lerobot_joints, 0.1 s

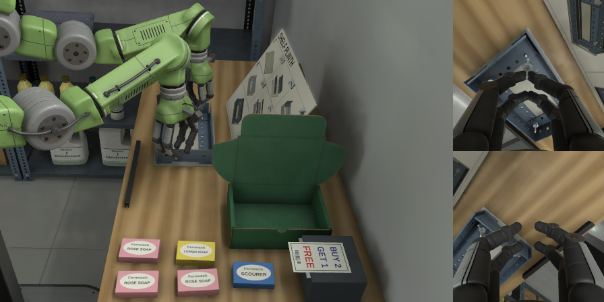R joints -40 3 58 46 123 136 -59, 459 89 89, 5 -9 -99, -69 -72 2, 19, tips 18 -18 147, 18 17 147, -18 17 147, -18 -17 146. L joints 15 -12 72 44 133 130 -98, 504 315 79, 2 1 -100, 81 -59 1, 0, tips 18 4 146, 18 -9 146, -18 -5 145, -18 4 145. Torso joints 822. Base. Camera 503 -823 791, 7 79 -61, 100 -4 6
{"right_j1.pos": -40.3, "right_j2.pos": 2.8, "right_j3.pos": 57.8, "right_j4.pos": 45.7, "right_j5.pos": 122.8, "right_j6.pos": 136.1, "right_j7.pos": -59.2, "right_grip.pos": 15, "right_thumb_x.pos": 18.3, "right_thumb_y.pos": -17.5, "right_thumb_z.pos": 146.6, "right_index_x.pos": 18.4, "right_index_y.pos": 17.3, "right_index_z.pos": 146.8, "right_middle_x.pos": -18.4, "right_middle_y.pos": 16.9, "right_middle_z.pos": 146.5, "right_ring_x.pos": -18.4, "right_ring_y.pos": -17.1, "right_ring_z.pos": 146.3, "left_j1.pos": 15.4, "left_j2.pos": -12.2, "left_j3.pos": 72.0, "left_j4.pos": 44.4, "left_j5.pos": 133.0, "left_j6.pos": 129.7, "left_j7.pos": -98.4, "left_grip.pos": 0, "left_thumb_x.pos": 18.1, "left_thumb_y.pos": 3.6, "left_thumb_z.pos": 145.9, "left_index_x.pos": 18.4, "left_index_y.pos": -9.2, "left_index_z.pos": 145.9, "left_middle_x.pos": -18.4, "left_middle_y.pos": -5.0, "left_middle_z.pos": 145.1, "left_ring_x.pos": -18.4, "left_ring_y.pos": 4.3, "left_ring_z.pos": 145.4, "t1.pos": 822.5, "forward.pos": 0.0, "left.pos": 0.0, "turn_left.pos": 0.0}

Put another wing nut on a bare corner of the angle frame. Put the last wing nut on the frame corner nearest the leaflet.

{"right_j1.pos": -40.2, "right_j2.pos": 3.0, "right_j3.pos": 57.7, "right_j4.pos": 45.6, "right_j5.pos": 122.8, "right_j6.pos": 136.1, "right_j7.pos": -59.1, "right_grip.pos": 15, "right_thumb_x.pos": 18.8, "right_thumb_y.pos": -17.3, "right_thumb_z.pos": 146.3, "right_index_x.pos": 18.4, "right_index_y.pos": 17.2, "right_index_z.pos": 146.8, "right_middle_x.pos": -18.4, "right_middle_y.pos": 17.0, "right_middle_z.pos": 146.4, "right_ring_x.pos": -18.4, "right_ring_y.pos": -17.2, "right_ring_z.pos": 146.3, "left_j1.pos": 15.2, "left_j2.pos": -12.7, "left_j3.pos": 71.4, "left_j4.pos": 44.5, "left_j5.pos": 134.4, "left_j6.pos": 127.8, "left_j7.pos": -101.9, "left_grip.pos": 0, "left_thumb_x.pos": 18.1, "left_thumb_y.pos": -21.6, "left_thumb_z.pos": 129.8, "left_index_x.pos": 17.9, "left_index_y.pos": 30.2, "left_index_z.pos": 117.4, "left_middle_x.pos": -18.4, "left_middle_y.pos": 30.1, "left_middle_z.pos": 119.1, "left_ring_x.pos": -18.4, "left_ring_y.pos": -31.9, "left_ring_z.pos": 118.3, "t1.pos": 822.5, "forward.pos": -0.1, "left.pos": -0.2, "turn_left.pos": 0.0}
